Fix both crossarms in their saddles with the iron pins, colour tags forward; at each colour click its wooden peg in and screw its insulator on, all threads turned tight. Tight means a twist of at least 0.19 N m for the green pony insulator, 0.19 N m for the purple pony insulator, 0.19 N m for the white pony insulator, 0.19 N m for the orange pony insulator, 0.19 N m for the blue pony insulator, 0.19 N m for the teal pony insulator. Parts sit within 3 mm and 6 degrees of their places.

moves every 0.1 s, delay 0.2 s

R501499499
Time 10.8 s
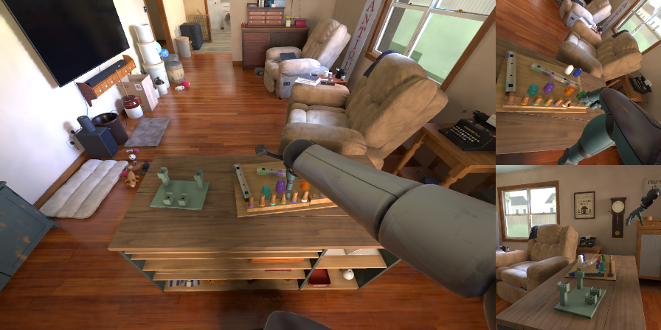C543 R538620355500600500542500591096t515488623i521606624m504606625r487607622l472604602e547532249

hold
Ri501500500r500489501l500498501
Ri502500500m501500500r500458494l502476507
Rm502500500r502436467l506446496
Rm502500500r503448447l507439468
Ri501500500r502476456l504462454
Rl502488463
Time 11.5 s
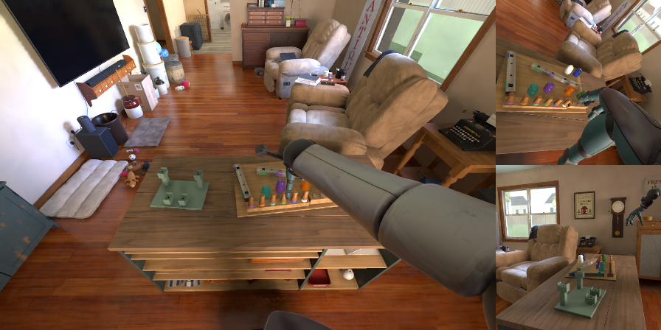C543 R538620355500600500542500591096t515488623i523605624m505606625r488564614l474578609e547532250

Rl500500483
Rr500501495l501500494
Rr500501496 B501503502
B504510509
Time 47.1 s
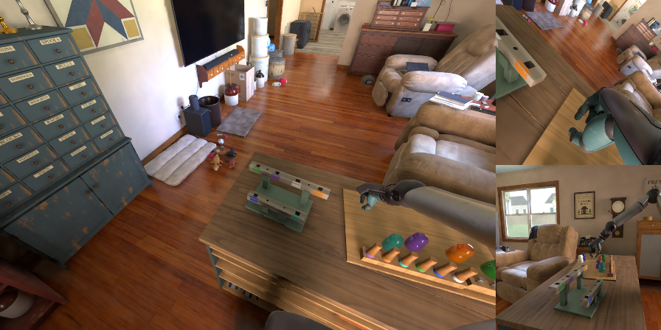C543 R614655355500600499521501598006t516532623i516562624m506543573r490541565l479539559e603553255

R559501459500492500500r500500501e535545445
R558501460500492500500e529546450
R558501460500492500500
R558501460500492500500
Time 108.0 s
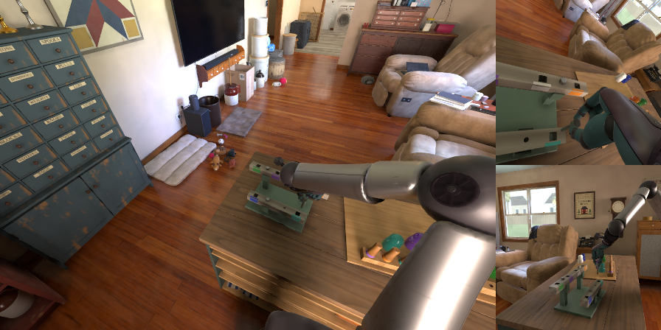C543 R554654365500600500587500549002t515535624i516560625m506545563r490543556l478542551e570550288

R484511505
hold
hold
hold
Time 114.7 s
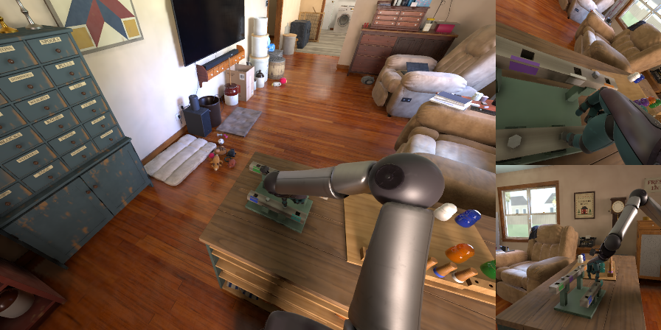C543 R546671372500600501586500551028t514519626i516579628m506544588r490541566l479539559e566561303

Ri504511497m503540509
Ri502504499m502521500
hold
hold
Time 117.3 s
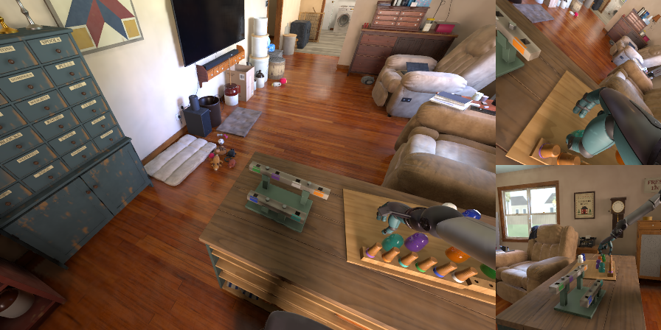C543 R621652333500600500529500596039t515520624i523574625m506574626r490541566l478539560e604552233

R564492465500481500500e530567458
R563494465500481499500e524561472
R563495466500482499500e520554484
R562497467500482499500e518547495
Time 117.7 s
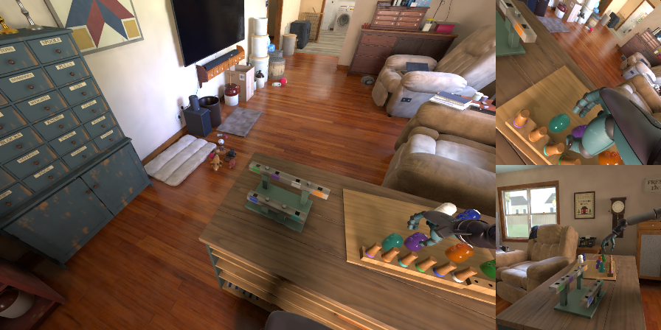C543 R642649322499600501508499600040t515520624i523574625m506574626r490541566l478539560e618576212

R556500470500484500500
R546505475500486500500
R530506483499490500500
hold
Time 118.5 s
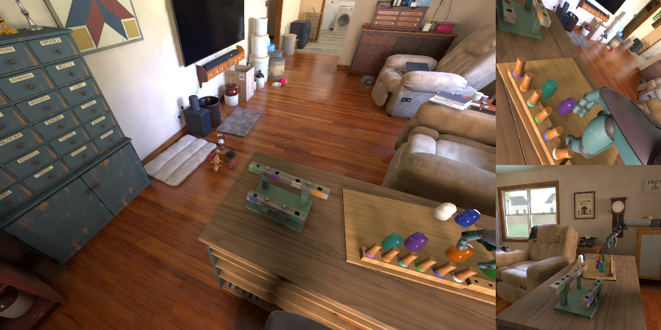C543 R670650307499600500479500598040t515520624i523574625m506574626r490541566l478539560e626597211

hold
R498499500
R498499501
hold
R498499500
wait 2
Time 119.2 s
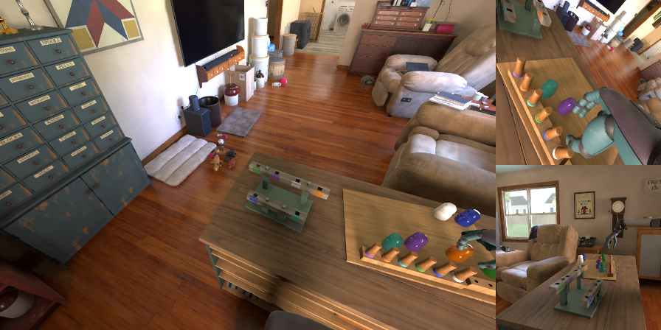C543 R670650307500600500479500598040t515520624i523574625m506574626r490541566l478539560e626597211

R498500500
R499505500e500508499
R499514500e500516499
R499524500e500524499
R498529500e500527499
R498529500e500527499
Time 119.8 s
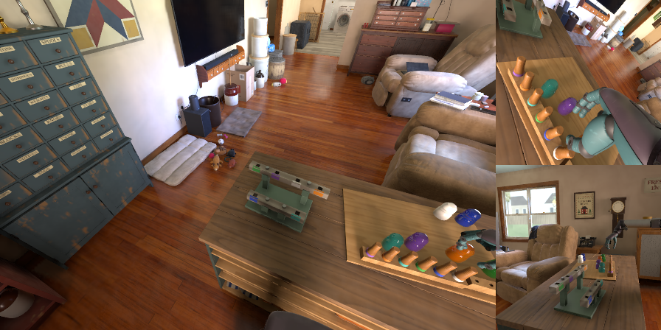C543 R670650307500600500479500598040t515520624i523574625m506574626r490541566l478539560e626597211

R498525499e500525499
R499521499e499523499
R499515499e499520500
hold
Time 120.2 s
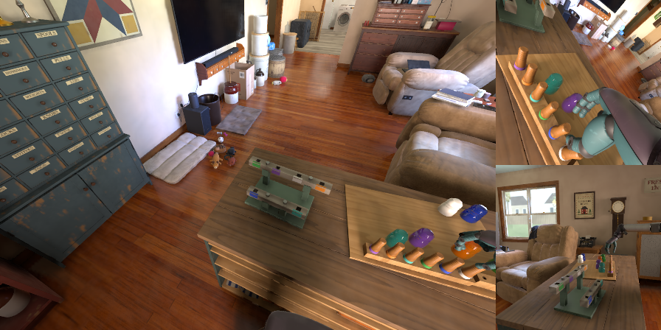C543 R670652307500600500479500598040t515520624i523574625m506574626r490541566l478539560e626598211

hold
hold
hold
R499512500
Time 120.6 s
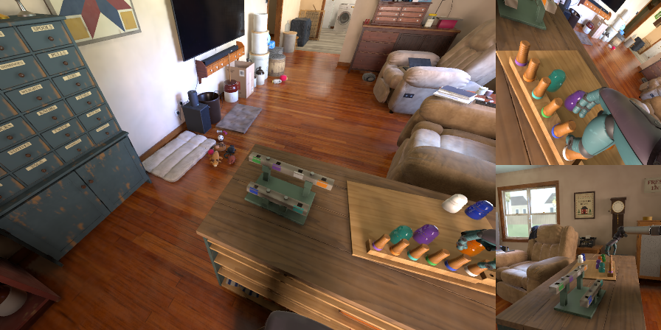C543 R670650307500600500479500598040t515520624i523574625m506574626r490541566l478539560e626597211

R499525500
R498536500
R498538500t500501500m500499499
R498533500t500506500i500497500m500496499r500500499l501500499
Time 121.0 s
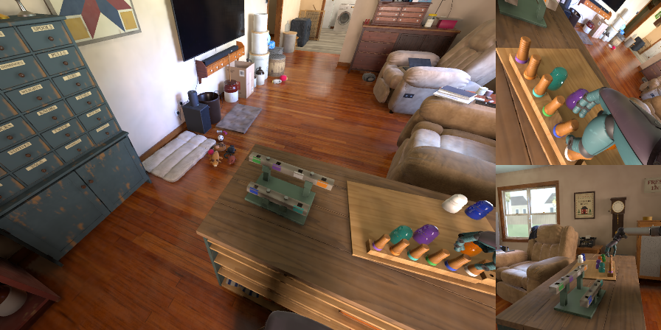C543 R670654307500600500479500598040t515520624i523574625m506574626r490541566l478539560e626598211

R498526500t500500501i500499500m500499500l501500500
R498515500t500507499i500496499m500496499l500500499e501511498
Rt500499500i500499500m500500501l500499500
Rl500499500
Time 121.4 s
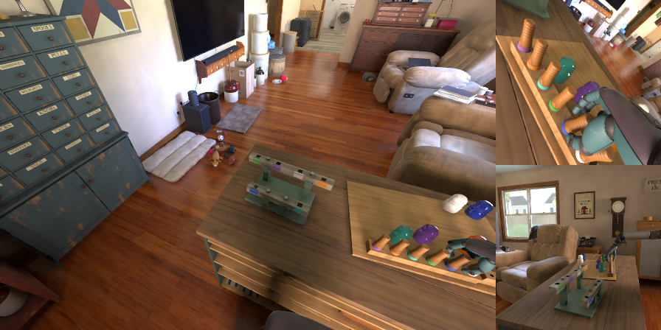C543 R670665307500600500479500598035t515522624i523573625m506572625r490541566l479539560e627603210

Rt500503501i500496501m500496501l500500501
Rt500502500i500497500m500497499
Rt501512498i500494499m500493498r500500499l500501499
Rt500504500i500495500m500495500r500500501l501500500
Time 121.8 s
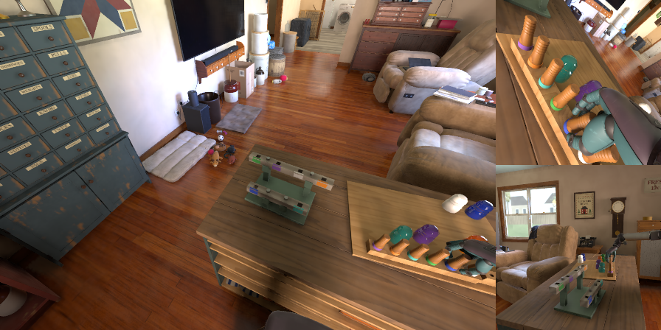C543 R670666307500600500479500598030t515524625i523570626m506569626r490540566l479539560e628605210

Rt500503500r500500501
Rt499496500i500496500m500502500
Rt500510497i500496498m500496498r500500499l500500499
Rt502526491i498489496m499488495r500500497l500500498
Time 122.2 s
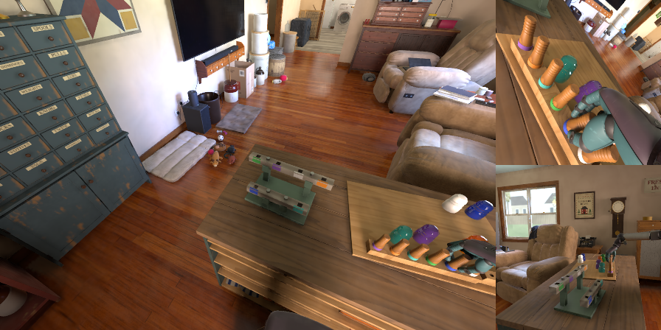C543 R670666307500600500479500598022t515528624i524564626m506566626r490540566l479539560e628605210

Rt503531488i498487495m499485494l500500497
Rt503528489m499485494r500500497
Ri498487495m500484493r500500497l501500497
Rt503526490i498487496
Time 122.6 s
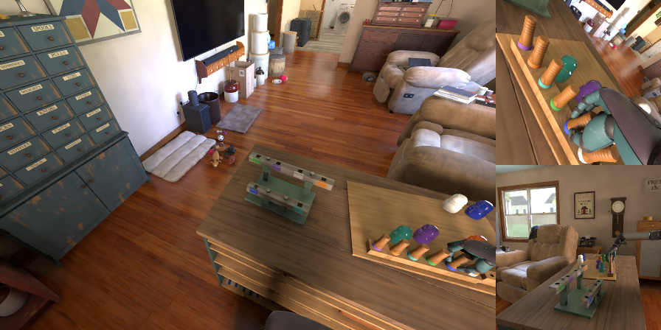C543 R670666307500600500479500598017t515532623i523562624m506566625r490540564l479539558e628605210

Rt502525490i498488496m500484494r500500497l501501498
Rt502524491i498489497m499485494r499500497l500500498
Rt502523492i498490497m499486495l500500498
R499491500t502521493i498491497m499487495r500501497l500500498
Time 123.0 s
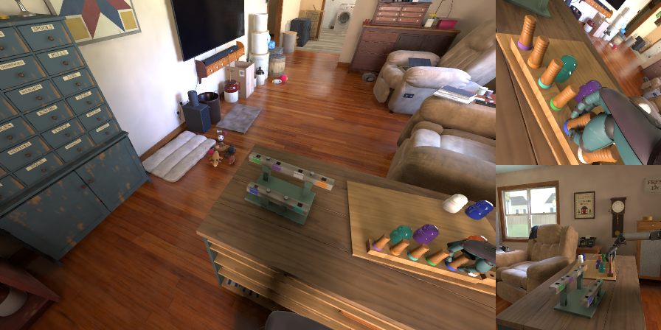C543 R670666307500600500479500598017t515531624i524561624m507565625r491540560l480539555e628605210

R499475500t502520493i499492497m499488495r500501498l500501498
R498456501t502519493
R495441502t501518494i499493497m500489495r499501499l500501499
R487434505l500501499e491467501
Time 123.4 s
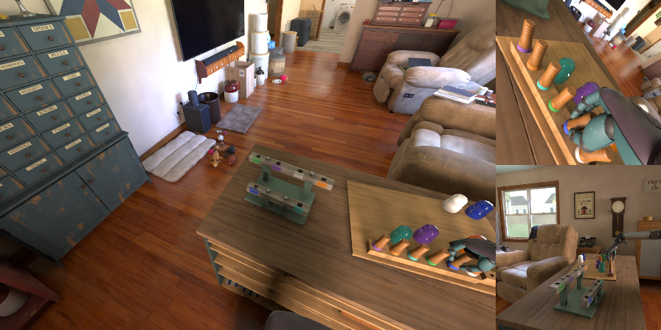C543 R670662307500600500479500598017t515531624i524561625m506565625r490541557l479540552e627604210

R478433509500501500500r500501499e490466501
R466439515t501520493m499488495r500501499l500501499e488466500
R456449520500502500500t502524491i498491497m499486494r500502499e487465501
R446461525t502527489i498489496m499484493e486467501
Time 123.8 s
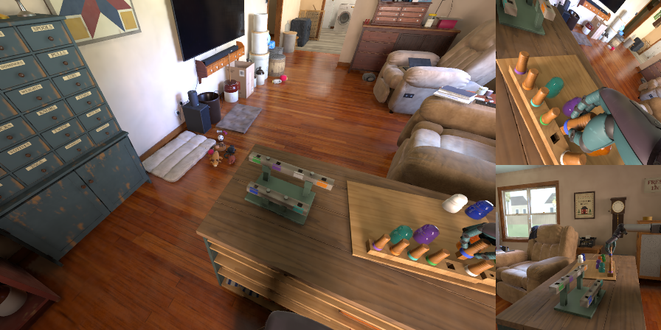C543 R666641309500600500480500598018t515531624i524561624m506565625r490542556l478541551e625593211

R440473528500502500500t503531487i498487495m500482492e486469502
R436483530500502500500t502524491i498490497m500486494e487472505
R434492531500503500500t501521493i498492498m500487495e488473508
R433499531t501520493
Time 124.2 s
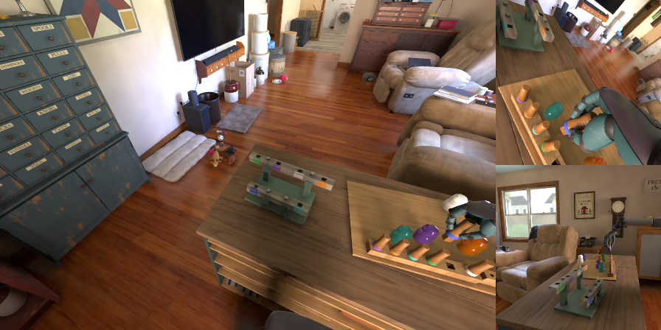C543 R649629318500600500482500598017t515531624i524561624m506565625r490543556l478542551e621582211

R433503531501502500500
R433505531501502500500t501519494m500488495
R433506531501502500500t501518494i499493497
R433506531500503500500t501519494e486471529
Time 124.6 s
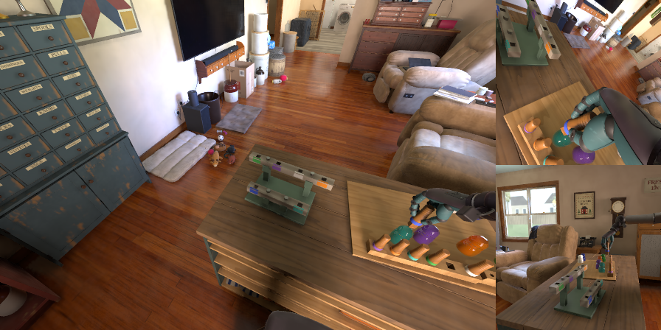C543 R628628328500600500484500599017t515531624i523561625m506565625r490543556l478542551e617573215

R433506531t501517494i499494498e485472533
R434506530500502501500t501518494i499493498
R434506530501502501500t501519493
R434506531501502500500t501520493m500487494
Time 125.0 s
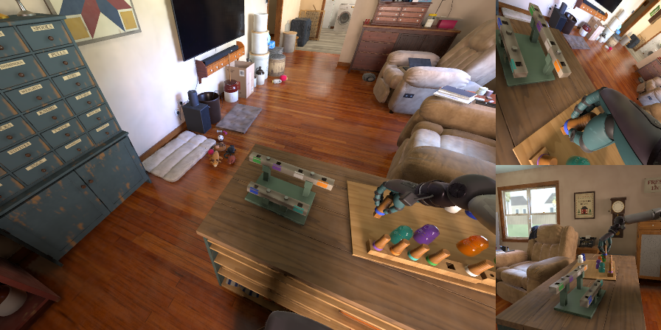C543 R606630339500600500487500599018t515531624i523561624m506565625r490543556l478542551e612563224

R434506531501503500500
R433506531t502523492i499491497m500485494
R434506530500503500500t502526490i498489496m499484493e463475548
R434505530t502529488i498488496m499483492e462480549
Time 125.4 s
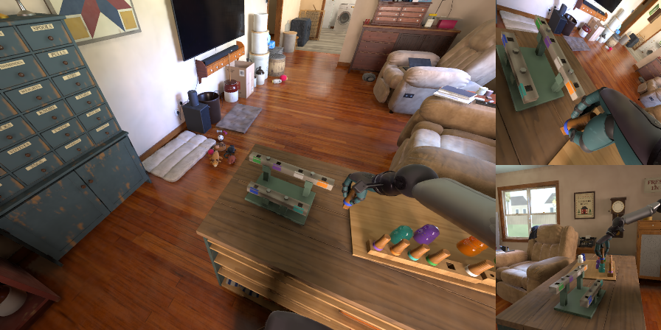C543 R585633350500600500490500599017t515531624i523561625m506565625r490543556l478542551e604552238

R434505530500502500500e461484548
R434505531501502500500t502528488i498489496e460488548
R434505531501502500500t503527489e461493547
R434506530501503500500t503526489i498490496e463498547
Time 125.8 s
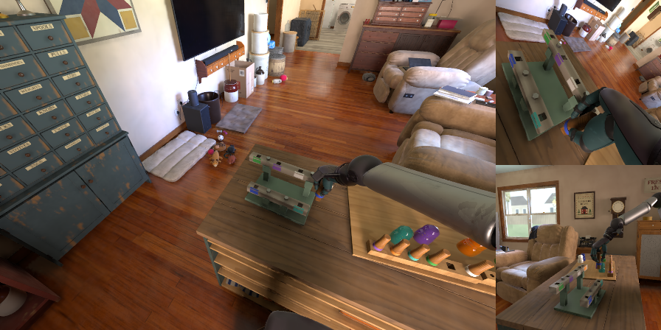C543 R564635360500600499492501600017t515531624i524561625m506565625r490543556l478542551e592545255

R434506530t502525490m499484492
R434506530501502500500t502524491i499491497m499484493
R434507530501502500500
R434509530501502500500
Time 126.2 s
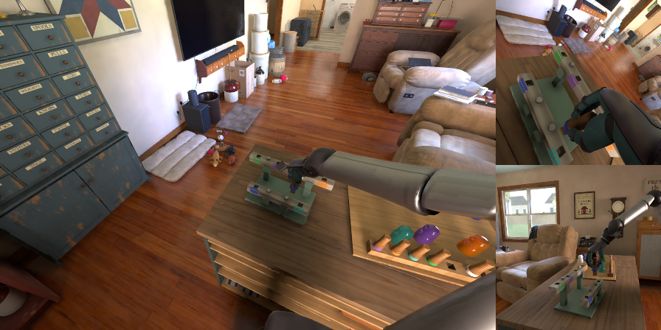C543 R542637371500600500495500600017t515532624i523561624m505565625r490543556l478542551e580544270

R435511530500503500500e467519548
R441514527e469522545
R452517522t501520493i498493498m501486494e473521538
R467516514501501500500t501521492e479516526
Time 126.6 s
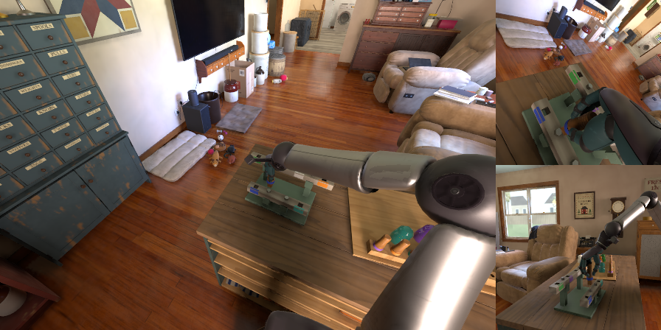C543 R521641382500600500498500600016t515532624i524561624m505565625r490543556l478542551e569548286

Rt501515495i499496498m501489495
R493503502
hold
Rt501517495i499494499m499487495
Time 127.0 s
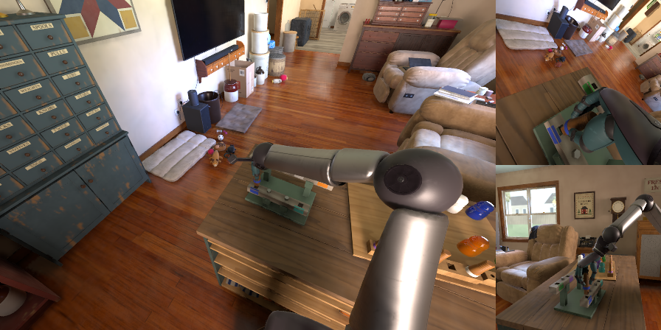C543 R510645387500600500499500600017t515531624i524561624m507566625r490543556l478542551e562554296

Rt501520493i498493498m499486494
Rt502522492i498492498m499485494
Ri498493498
R501499498t502521493m500486494
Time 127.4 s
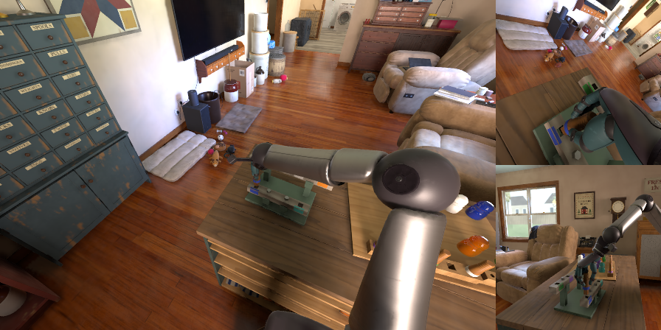C543 R510646387500600500499500600017t515531624i524561624m506565625r490543556l478542551e562554296

R502499497t502520493
hold
hold
Rt501519494i499494498m499487494
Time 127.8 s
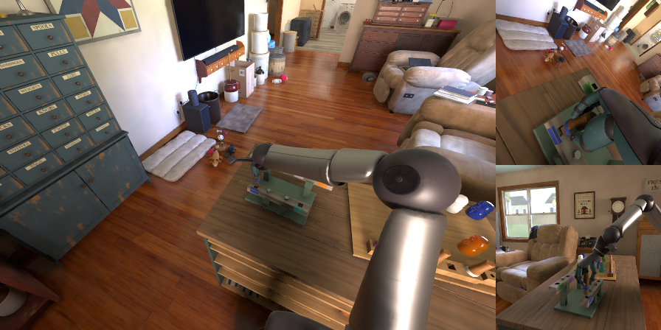C543 R510646387500600500499500600017t515531624i523561625m506565625r490543556l478542551e562554296

Rt501518494
hold
R501500499i499495498
R500503499500500502500
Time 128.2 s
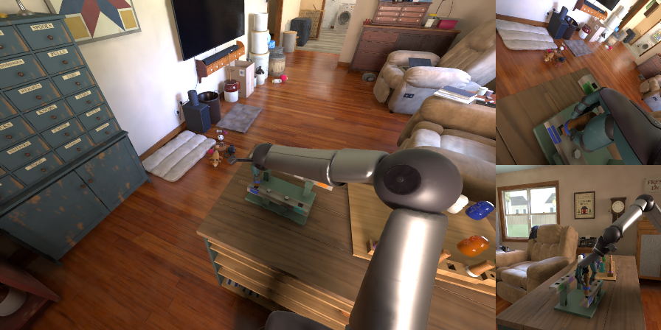C543 R510646387500600500499500600017t515531624i523561625m505565625r490543556l478542551e562554296

R499507499500500503500
R499509498t501519493i499494498
R499509498
R500508499t501520493m500486494
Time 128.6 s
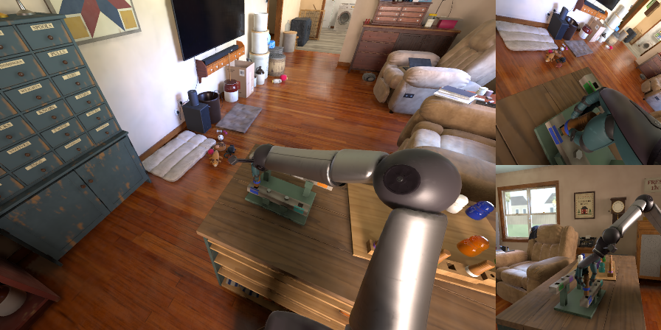C543 R510647387498600500499500600017t515531624i523561624m505565625r490543556l478542551e562554296

R500507499501499501500
R501507499t501521493i499493498
R501507499
R501504499500500500500
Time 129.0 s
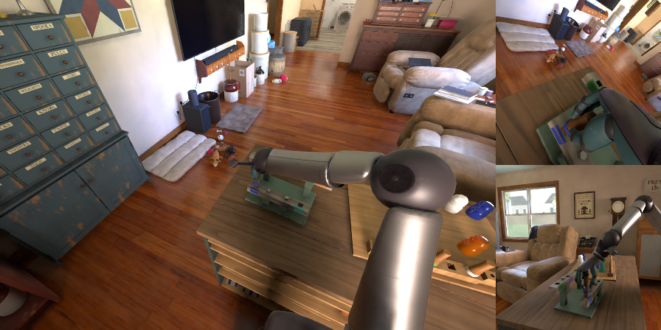C543 R510650387497600500498500600017t515531624i523561624m505565625r490543556l478542551e562555297

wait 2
Rt501518494i499494498m500488495
Rt500506498i500498499m500496498
Rt500499500i500501500m500501500
Rt500497500i500503500m500503500
Rt500495500i500505500m500505500
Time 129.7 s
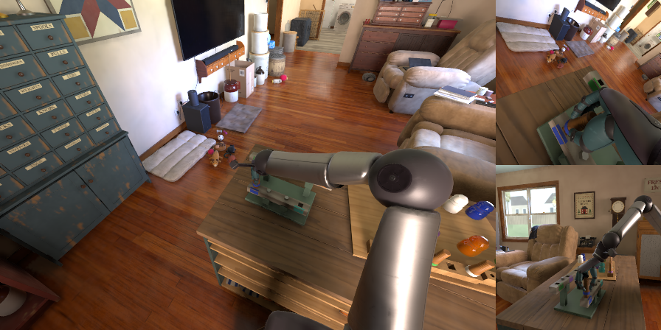C543 R510652387497600500498500600018t515530624i524561624m505566625r490543556l478542551e562555298

Rt500489500i500513500m500510500r500498504l500498504
Ri500511501m501508501r500499503l500499503
Rt500494501m501503501r500498507l501498506
Rm501499500r500499504l501500503
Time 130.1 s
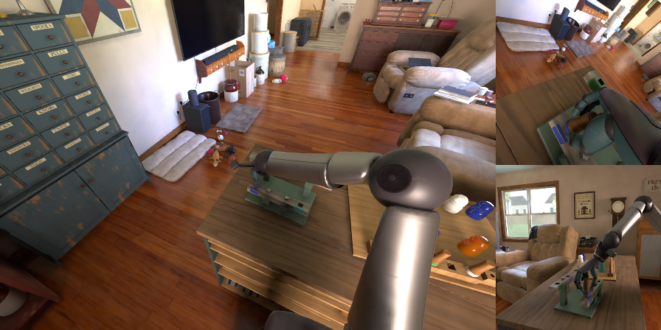C543 R510652387497600500498500600034t515523624i524570625m505574625r490542558l478540553e562555298

Rr500500504l500500503
Rr500500502l500500502
R500498499r500500502
R500495499r500500502
R500482499r500500502l501500501
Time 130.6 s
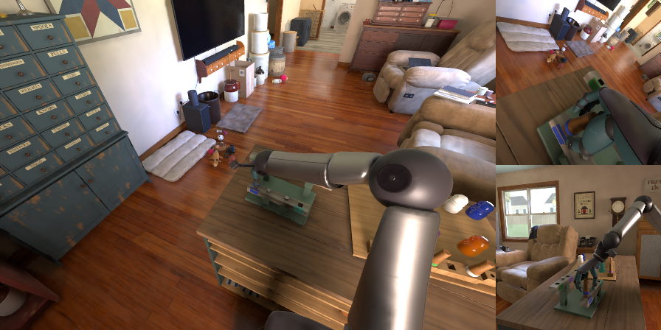C543 R510652387497600500498500600041t515519625i524574625m506574625r490541563l478540557e562555298

R501468499r500499501
R501458498r500499501e509491487
R500457498l500500501
R501470498
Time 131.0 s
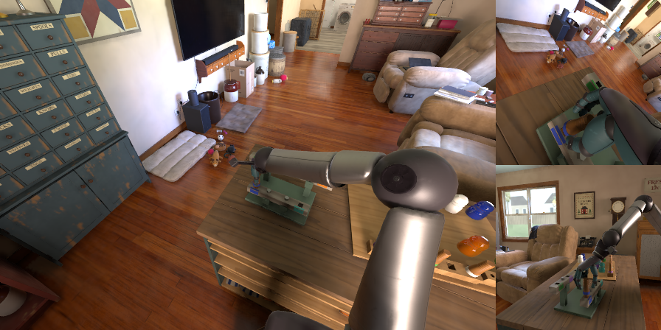C543 R510648387497600500498500600041t515519625i524574625m506574625r490541566l479539559e562554296

R500483499
hold
hold
hold
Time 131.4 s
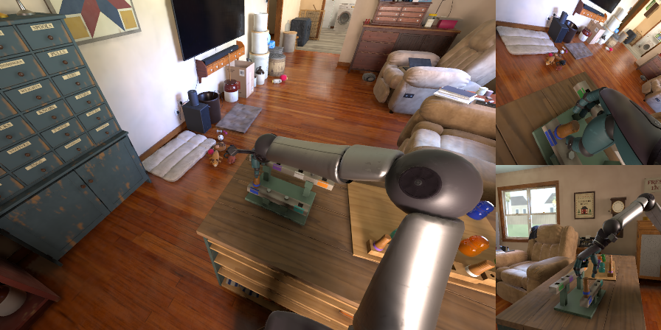C543 R510637387497600500498500600041t515519625i524574625m506574625r490540566l479539560e564552293

hold
Rt500494501i500509500m500504501r500500501
Rt499476499i500528496m500519499r499502515l501498506
Rt499459492i498544488m499534495r497524541l499506529
Rt499456485i497542484m498547485r494565545l494540545
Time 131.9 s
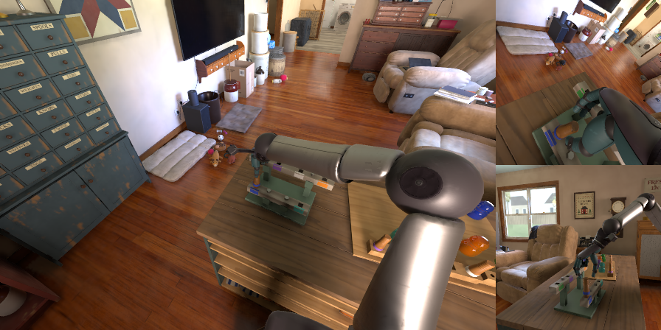C543 R510636387497600500498500600047t514516625i524579626m506576626r490540567l479539560e564552293

Rt499468483r497585522l488577525
Rt500483487i499514491r500567499l491579494
Rt502493493m499509494r503527492l495545483
Rr502511494l502515488
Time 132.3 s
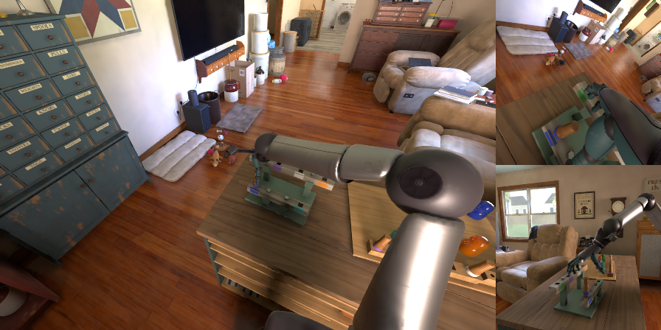C543 R510636387497600500498500600096t513468611i521625610m505624613r485611614l470594605e564552293

R501499498500501500500l501505494
R502496498501506502500
R503494497501511503500t500504504i500495505m500495505r500495504l502496504
R505494497502517505500m500495504r500494505l502495505
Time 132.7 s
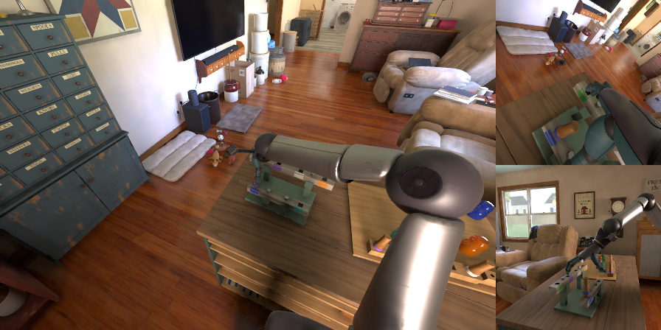C543 R510636387497600500499500600096t515464607i521630607m504630608r488630605l470623586e564552293

R506496496502520506500t500504505i500494505m500495505l502495505
R506499496502523507500t500504503i500494504m500495504r500495504
R507500496501524507500t500504503
R507501496500524507500t500504502
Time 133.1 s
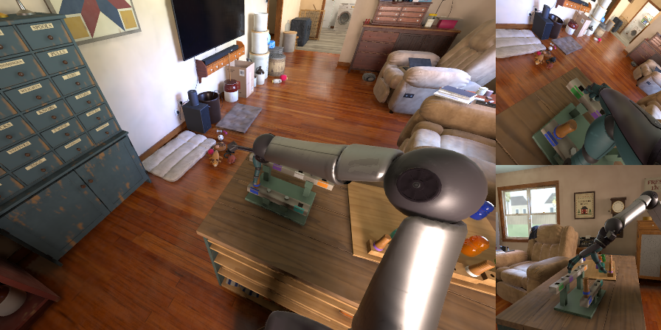C543 R511635386491600503518498598096t515468611i521624612m504625613r488625610l472616593e561549291

R507501496500524507500t500501500e491498500
R507501496500523507500t500505503i500496502m500497501
R506502496500523508500t499500500i499500500m500499500
R507503496499523508500t500505503i500497502m500498501
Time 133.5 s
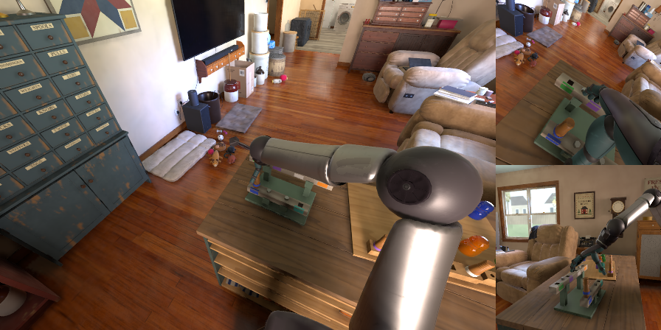C543 R513636386485599507544500590096t515471613i521621615m504622616r488622612l472615594e557547289

R507503496499524509500t500509504i500495502m500497501
R506503496498523509500t500499499i500501499m500501499
R507503495498523509500m500502499
R506503496497523509500i500505498
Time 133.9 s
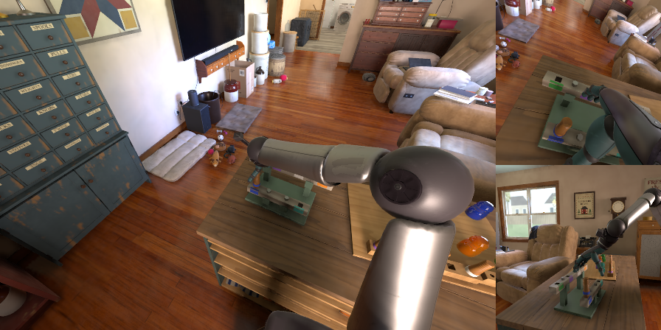C543 R515637385478597511566506575096t515479617i521616617m504618617r488622612l472615594e555547289

R506503496497523509500
R506503496497523509500
R507503495496522510500e502505506
R507503495496522510500e504505506
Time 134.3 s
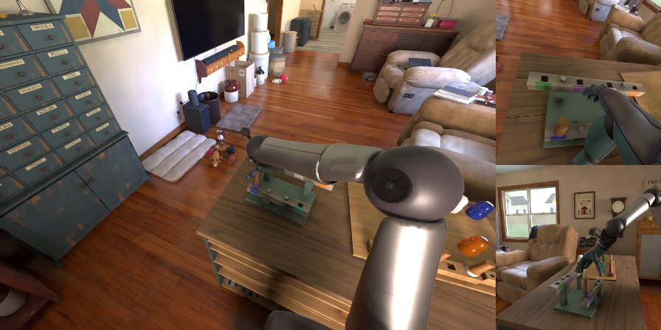C543 R516638384471594515582516555096t515474615i521621615m504621616r488622612l472615594e553548290

R507503496495522511500
R507503496495522511500
R506503496495522511500
R507503496494521511500
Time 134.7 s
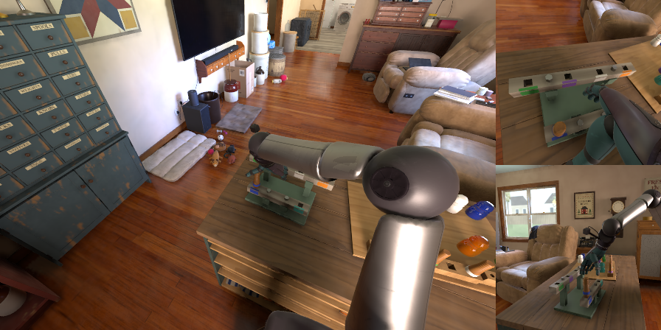C543 R518639383464591519590529532096t515474615i521621615m504621616r488622612l472615594e554549292

R506504496494521511500
R507504496493521511500
R507505496493521512500
R506505496493520512500
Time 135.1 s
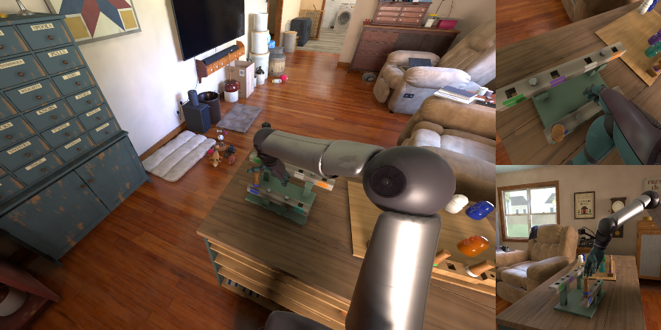C543 R520640382458588523591542507096t515474615i521621615m504621616r488622612l472615594e555550293

R506506496493520512500
R506507496492519512500
R507508496492519513500e515510508
R506509496492517512500
